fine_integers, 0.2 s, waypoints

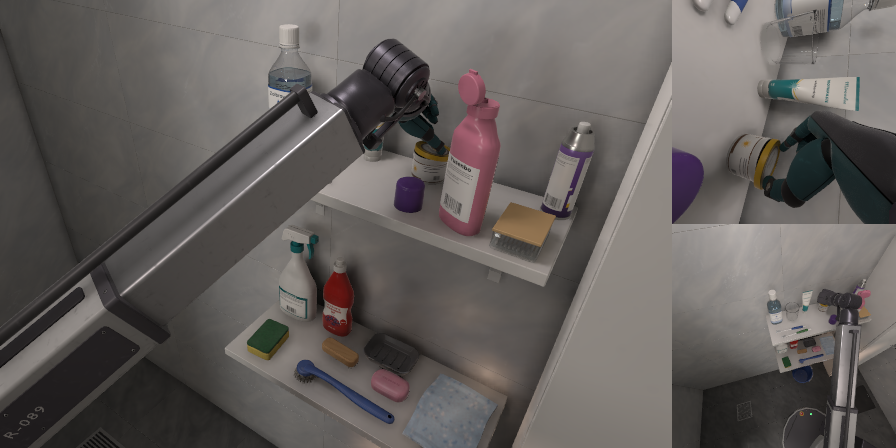R 436 -756 1421, 6 -72 -69, 99 12 -4, 23, tips 19 17 122, 17 73 123, 6 36 87, -9 32 78, -18 32 70. Camera -284 -421 1753, 81 -19 -55, -21 -98 4
43568,-75614,142101,16146,18536,-7362,2296,1873,1689,12229,1710,7349,12342,588,3622,8712,-869,3160,7789,-1849,3169,7035

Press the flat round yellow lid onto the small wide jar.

43532,-75322,141580,16192,18602,-7323,2291,2741,1753,12265,1783,7377,12331,575,3633,8658,-872,3102,7692,-1775,3218,7043
